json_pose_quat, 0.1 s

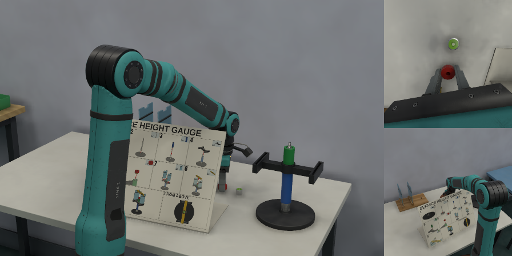R 623 -138 17, 0 0 -100, -96 -28 0, 31. Camera -1015 -723 840, 87 37 -34, 39 -92 0
{"arm": {"position": [0.623, -0.138, 0.017], "rotation": [0.001, 0.800, -0.600, 0.001], "gripper": 0.031}}

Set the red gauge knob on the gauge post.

{"arm": {"position": [0.623, -0.138, 0.023], "gripper": 0.000}}
